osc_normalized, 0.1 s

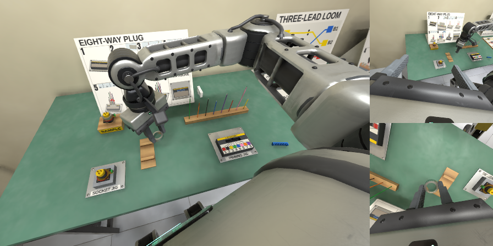R 356 -76 105, -8 -10 -99, -42 91 -5, 33. L 207 334 387, 72 -47 -51, -58 -81 -8, 110. Base. Head -29 50. Camera 107 -37 444, 56 -31 -77, -48 -88 0

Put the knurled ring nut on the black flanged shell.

[-0.002, 0.183, -0.004, 0.027, -0.011, 0.138, 0.58, 0.000, 0.000, 0.000, 0.000, 0.000, 0.000, -1.00, 0.000, 0.000, 0.000, 0.000, 0.000]
